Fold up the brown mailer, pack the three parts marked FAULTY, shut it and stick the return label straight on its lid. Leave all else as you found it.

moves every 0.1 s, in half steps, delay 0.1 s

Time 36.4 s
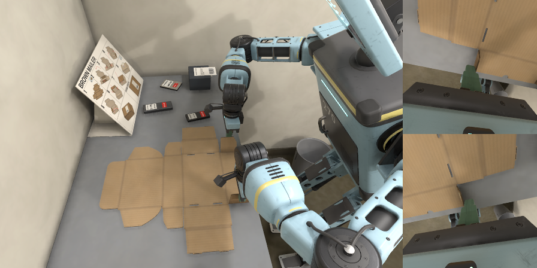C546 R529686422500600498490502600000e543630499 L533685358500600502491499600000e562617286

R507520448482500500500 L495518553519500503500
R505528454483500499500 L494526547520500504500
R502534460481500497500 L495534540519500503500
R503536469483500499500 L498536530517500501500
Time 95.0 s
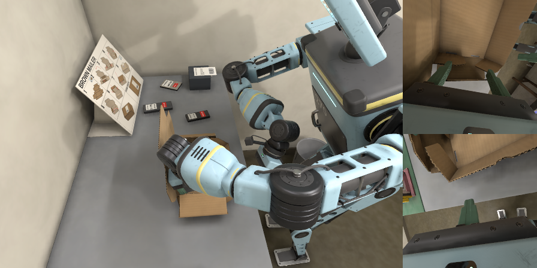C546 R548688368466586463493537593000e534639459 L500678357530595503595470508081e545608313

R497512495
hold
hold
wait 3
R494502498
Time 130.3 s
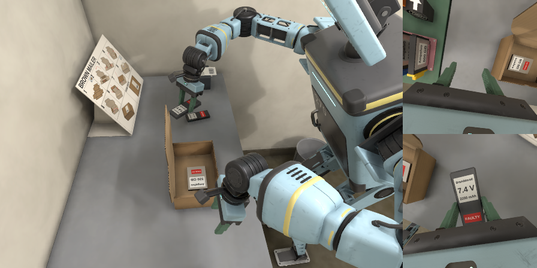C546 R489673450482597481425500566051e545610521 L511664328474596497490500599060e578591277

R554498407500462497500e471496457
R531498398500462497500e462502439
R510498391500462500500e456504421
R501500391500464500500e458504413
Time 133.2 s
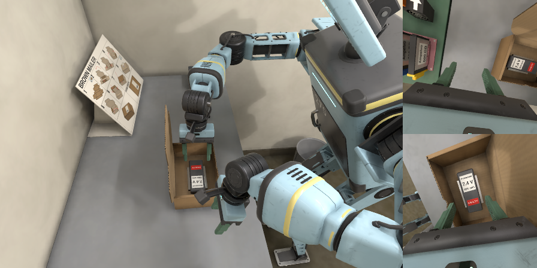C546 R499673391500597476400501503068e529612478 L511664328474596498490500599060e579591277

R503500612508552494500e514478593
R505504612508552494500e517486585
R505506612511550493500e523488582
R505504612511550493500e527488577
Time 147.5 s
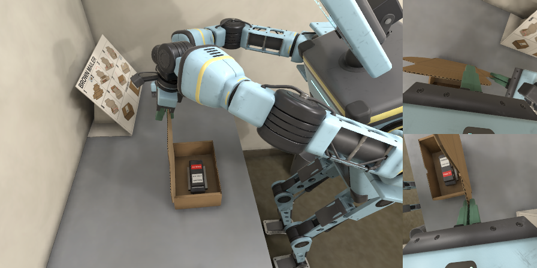C546 R474657420504591458401500489002e530610493 L469629392468595505489491599000e542580336

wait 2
L520500501
L540500505
L543504505499500502500
L537510505499500504500
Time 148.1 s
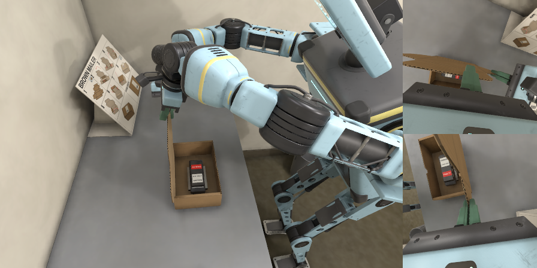C546 R474657420504591458401500489002e530610493 L473629392468595505489491599000e543578333

L537518505500500506500
L537526505499500507500
L535536506498500512500e510484485
L530544504498498514500e509484492
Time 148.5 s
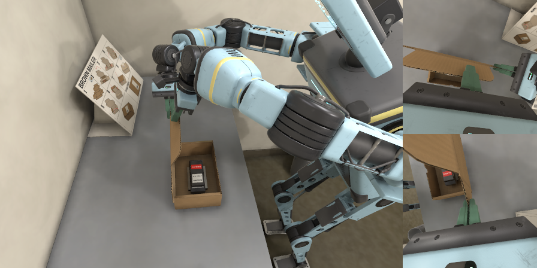C546 R474657420504591458401499488002e530610494 L482633393462592504489491599000e546574327

L521548502497498519500
L512550502496498523500
L503550500495498527500
L493548499495498527500
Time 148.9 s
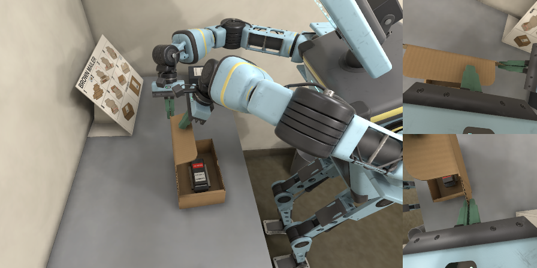C546 R474657420504591458401499488002e530611494 L485642394446584501489491599000e547571328

L486542498497498529500
L483536496496498530500
L486526498497498526500
L488518498498498521500e495508525
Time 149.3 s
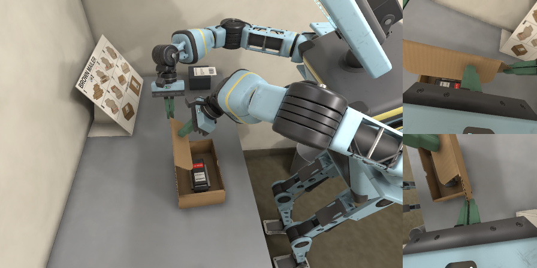C546 R474657420504591458401499489002e530610494 L483649394428570498489491599000e546573332

L493514499498498512500
hold
hold
hold
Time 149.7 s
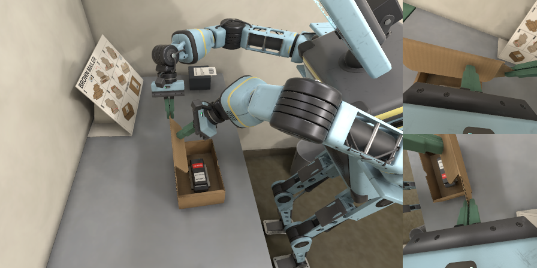C546 R474657420504591458401500489002e530611493 L482650394423563497489491599000e546573334

L526482488502500486500
L553458474503502474500e518476432
L552448447503502471500e526478404
L540460424503502469500
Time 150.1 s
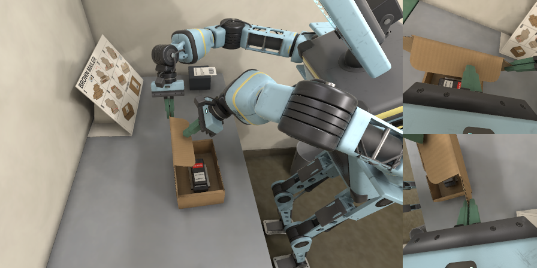C546 R474657420505591458401500489002e530610493 L489644390431572499489491599000e548570327

L528464414504504467500
L522466411503508469500
L511472412499526473500
L500480419498544480540
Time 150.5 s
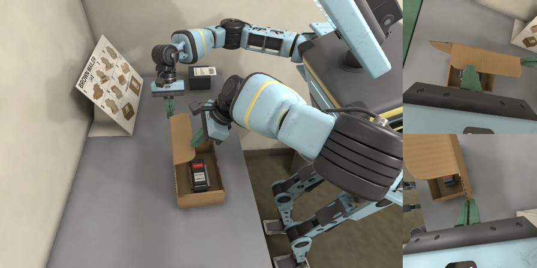C546 R474657420505591458401500489002e530610494 L495636368451587505497492600000e558569299

L487488434497554487500
L480494449497558495500e519538443
L478498461496562499500e513536456
L477500465496562502500
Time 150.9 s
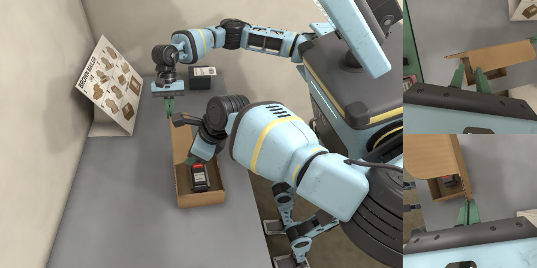C546 R474657420505591458401500489002e530610493 L492634356462590522539494592040e562577285

L477500465497562503500
L477502465497562503500
L479502466496562502500
L479502466496562502500
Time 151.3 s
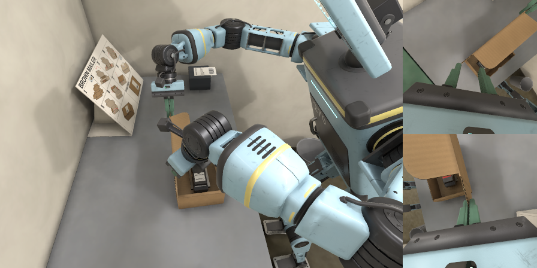C546 R474657420505591458401500489002e530610493 L487634349474590535576497564040e561587281

L479504466497564503500
L479512469497562503500
L481526482497552503500
L485538493497542503500
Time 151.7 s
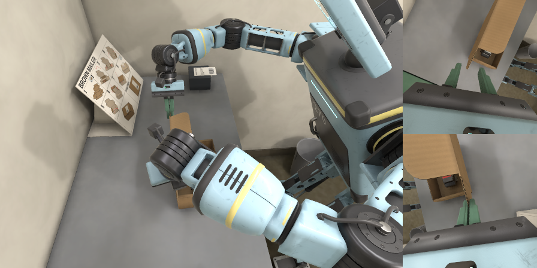C546 R474657420505591458401500489002e530610493 L483636343489590542596499529040e558592283

L490532497499528502500
L494518498500514500500
hold
L500502500
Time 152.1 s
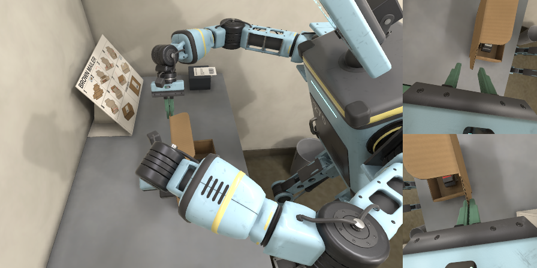C546 R474657420505591458401500489002e530610493 L481641342496590543599499511040e553597287

L500500500499500502500
hold
L502504501
L516524509499496504500e515496482
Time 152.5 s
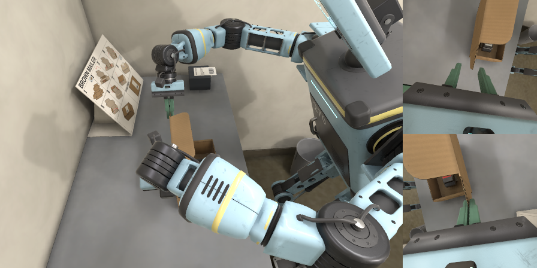C546 R474657420505591458401500489002e530610493 L481642342495591542599500511040e553597286

L528546516498492509478
L520560517499494507500
L503566515
L497544510
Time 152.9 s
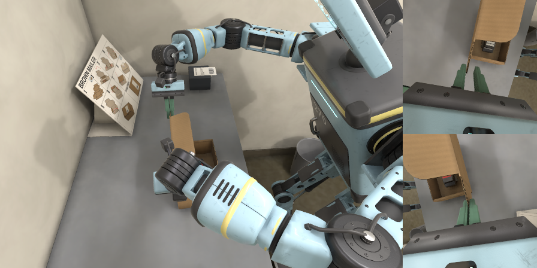C546 R474657420505591458401500489002e530610493 L484654346490591541599505515018e556600282

hold
hold
L503500500500500500482
L500500500
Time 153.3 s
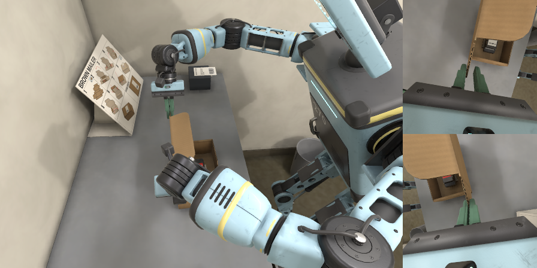C546 R474657420505591458401500489002e530610493 L484656346489591541599505515010e556601283

hold
hold
hold
hold
R513500500500524503500 L509500502500478503500
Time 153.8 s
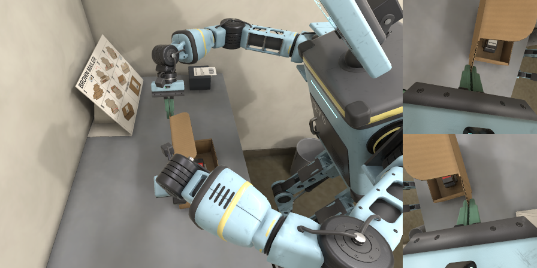C546 R474657420504591458401499489002e530610494 L484656346490591541599504515002e556601283

R527502502499548507500e528484557 L520502504500454506500
R534502500498554509500 L523502507501446508500
R531504497498554509500 L522504508502446507500
R528504495496556507500 L516504509505446504500e516472490
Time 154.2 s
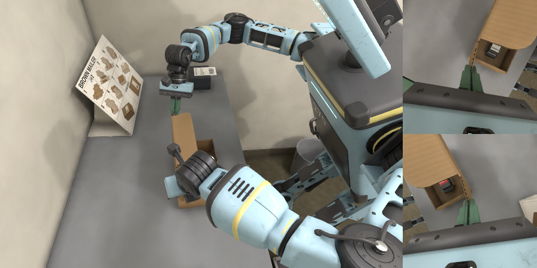C546 R478657420488590457402495517002e534608503 L488656347475590537591508541002e560598278

R526506493495558509500 L517504511506446505500e513468497
R526506491495556509500 L514506514508446506500
R526508488494556508500 L514508517509446505500
R520506485493556505500 L510504519509444502500
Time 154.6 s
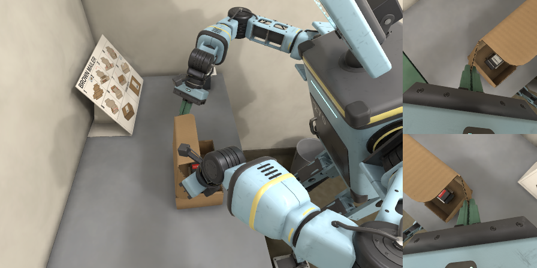C546 R486658418463586465421491561002e538605507 L492657350455586525563510577002e563592277

R515504482493556502500 L510504519508444499500
R512504479493556499500 L509502521510444498500e472486536
R511502478493556499500 L508502522510444498500e467490543
R508502478494554500500 L503502524508444499500e463496547
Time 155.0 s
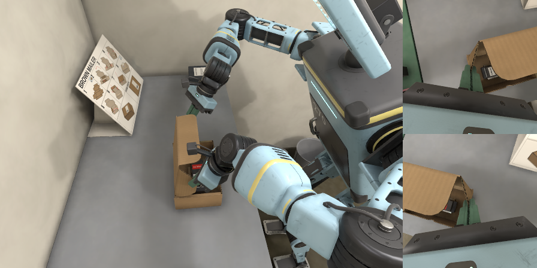C546 R489658414450584479454496589002e533606500 L494658354446584509525506597002e557590285

R507502477493554499500 L501502524510444498500e463498550
R505502475493556499500 L499500526508446499500e464496556
R504502477495550503500 L499502523509450502500e469500550
R513512488495528519500 L511512515504472517500e481506529
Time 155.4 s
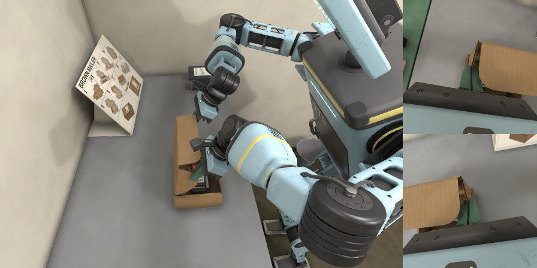C546 R491658409446584496495501600002e527606487 L494658359446583490483500599002e549589297

R524524499497506534500 L525522508499496533500e491516508
R530528504499496541500 L533528504496506539500e491524505
R527532505499494541500e497516495 L530530504493506539500e484530513
R523536504501496543500e496538486 L526534503493506539500e476540522
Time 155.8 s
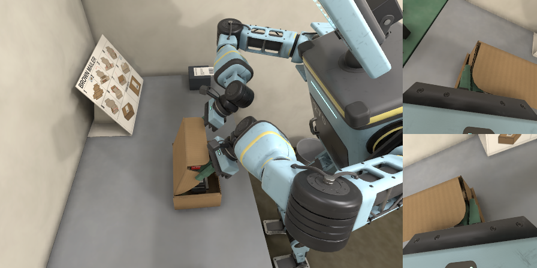C546 R496663409426567496499505600002e527610486 L499662360427567486477496597002e546594299

R521536502501496540500e492532469 L523534504493506539500e478546526
R520532498500496534500e485468437 L519530503494506532500e480542527
R515524497501496527500e483412396 L516524503493506523500e483524536
R510522498501496524500e492406373 L513522503493506520500e478484570
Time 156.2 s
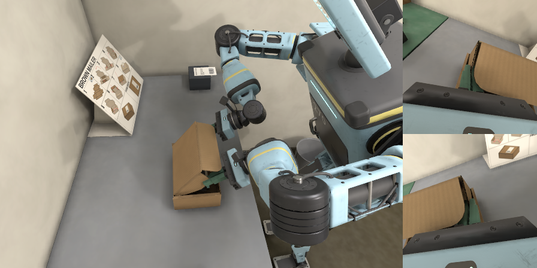C546 R500670410410544493496507600002e524605473 L503669361411543486481494598002e542602306

R504514501502496520500e500440398 L507516504494504516500e480466577
Re503474450 L502506504e492476543
hold
hold
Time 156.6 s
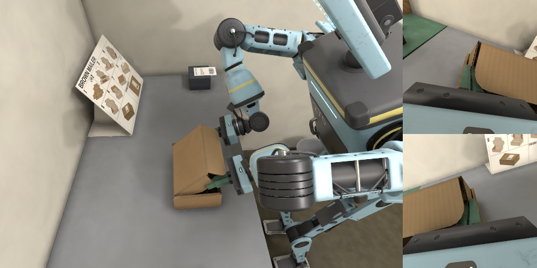C546 R501673410407535492494506600002e524598461 L505671361407534486483494598002e539598316

L500502503497502497510
hold
L500500503498502499500
R498500499
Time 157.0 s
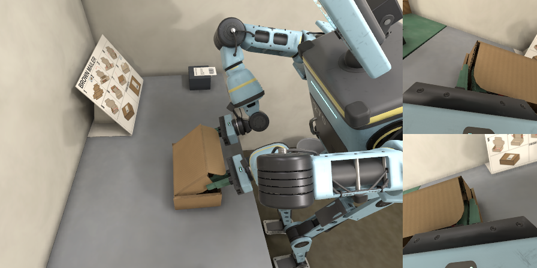C546 R501672410407535492493506600002e524597461 L505671361407534486484495599012e539598316

hold
L519494503499500492500
L547484506502500479500
L554480483507504464500
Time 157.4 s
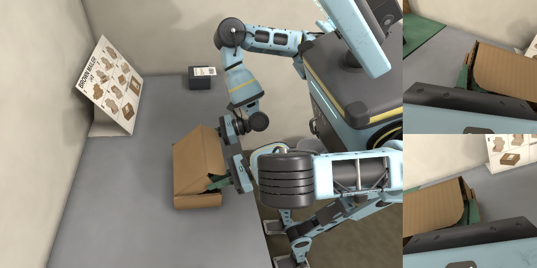C546 R501673410407535491493506600002e524597461 L508671361409539487484496599012e540596314

L542484438510510451500e570424379
L524476431511510449500e594422360
L509454458510508451500e595444387
L500440484507508451500e581466416
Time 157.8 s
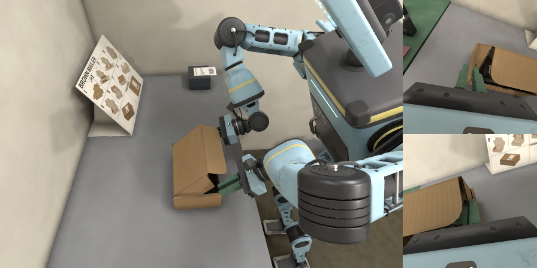C546 R501673410407535492493505600002e524597460 L515665351427568495488494599012e557581289

L490434502500516453500e555482447
L488438514493528455500e526494475
L489452525488542464500e503496500
L490470534483554473500e487490518
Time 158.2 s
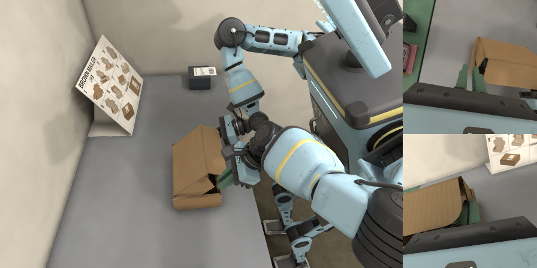C546 R501673410407535492493505600002e524597460 L513651352454589502503499600012e565578282

L492484535481560479500e479488532
L490486536479560482540
L489488535480560483540
L490490536482560485540
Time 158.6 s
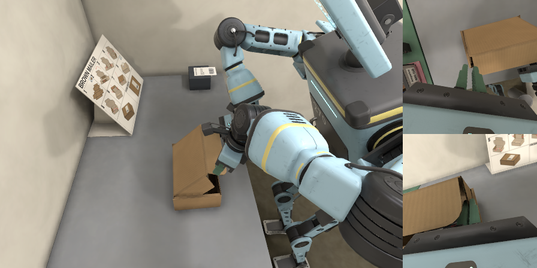C546 R501673410407535492493505600002e524597460 L512647359469595505541508591016e561576288

L492496538482562485527
L489500541482562487500
L490508546483562489500
L490512549486562488500
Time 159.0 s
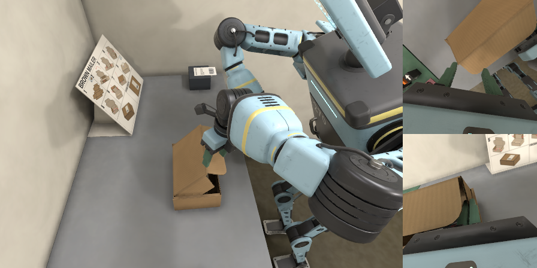C546 R501673410407535492493505600002e524597460 L509646369483599503582513556057e551579300

L491514548489558491500e469512555
L492514540491552492500
L494510529494536495500
L497506516497520497500
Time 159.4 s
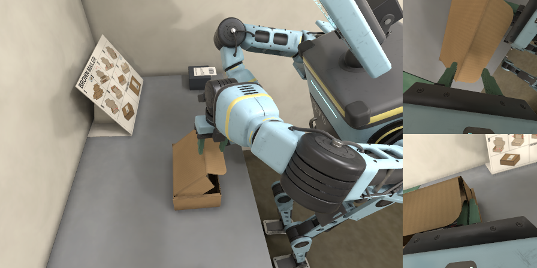C546 R501673410407535492493505600002e524597460 L508649378491600500598509517057e546582310

L499502507
L500500503500502500500
hold
hold
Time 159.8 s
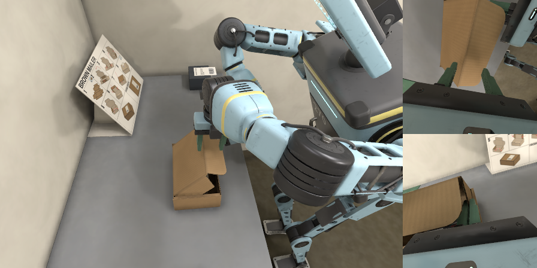C546 R501673410407535492493505600002e524597460 L508650380492600499599508511057e545582311

L496526499499500502491
L494548498499500502492
L493540499500500503500
R500500500499500502510 L493516499499500507500
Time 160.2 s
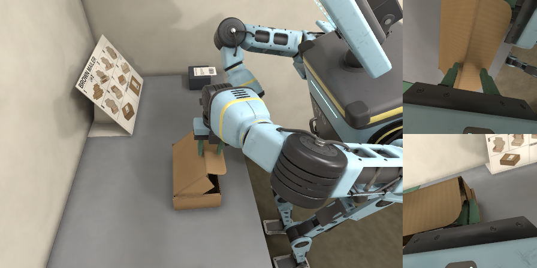C546 R501673410407535492493505600002e524597460 L506657380490600499599510511049e544586312

L497508500498502509500
R504498501500502500500 L497506500498500509500
R530490502503502487500 L497504500500500506500
R552482510502500473500 L498502499
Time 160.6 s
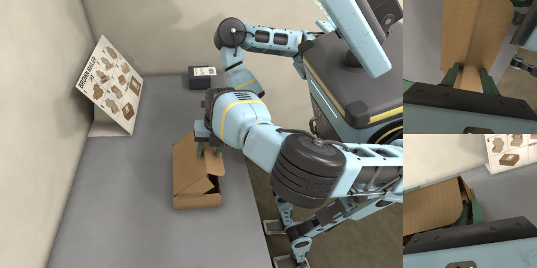C546 R504672410408538493494504600012e524596461 L506658380485599498598515511049e544585312

R538482548501494462500e522440592 Le500504497
R511488583500490450500
R486492579499490442500e565442678
R465486554498492441500e569474657
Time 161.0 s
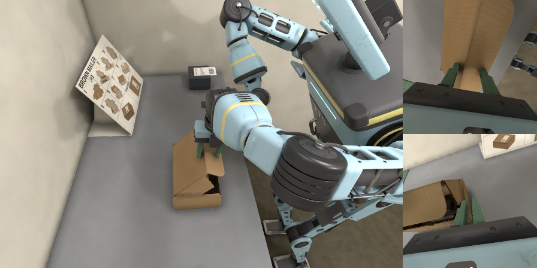C546 R508669422424564489491506599012e530586480 L506658379484599499598516511049e544586311

R448486527494492445500e553496602
R438488505494494451500e524508549
R428488492495494456500e499516510
R419498481496494465500
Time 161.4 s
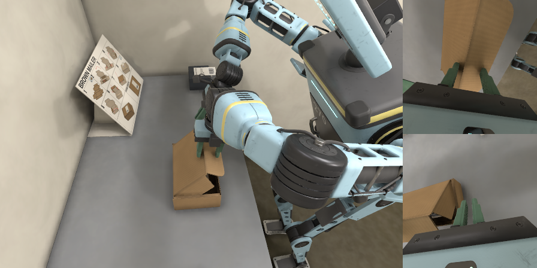C546 R494666426458589483489514598012e540584503 L506658380484599499598516510049e544585312

R410508474496494471500
R407512471496496473500
R409518468498496477518
R420528456498496480500
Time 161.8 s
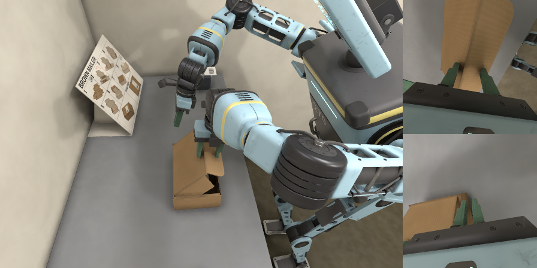C546 R473668420477595479489519598017e531592490 L506658380484599499598516511049e544585312

R441540440497496485500
R474552426
R500558419501500498500
R510558422
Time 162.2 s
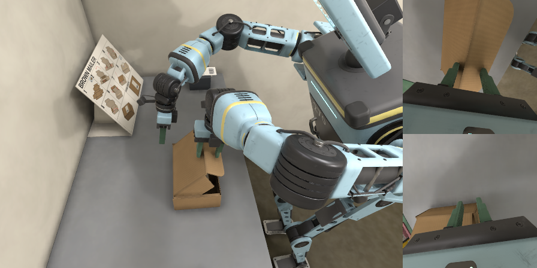C546 R466679404485596477489521597030e524603472 L506658380484599499598516511049e544585312

R509548437
R506532458
R502516479
hold
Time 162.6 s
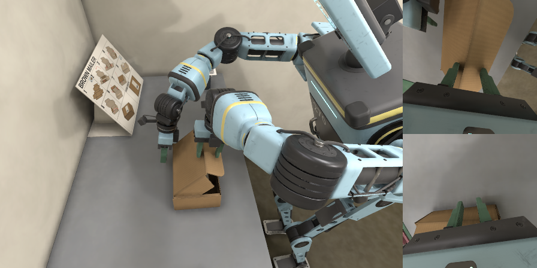C546 R467686394485596478489521597030e523608463 L506658380484599499598516511049e544585312

hold
R500500500
hold
hold
L500502500
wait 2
R510500501 L497510497499502507500
R521500502500502500500e503480513 L495520496497502516500
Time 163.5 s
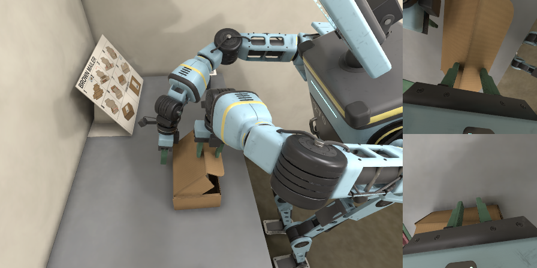C546 R468686394485596478489521597030e523608463 L505658380484599499598516510049e544585311

R526500503 L494524495496502523497
R524500502500502500500 L497526497497502529500
R514500502 L500534497497500531500
L503542500496500530503e495498519
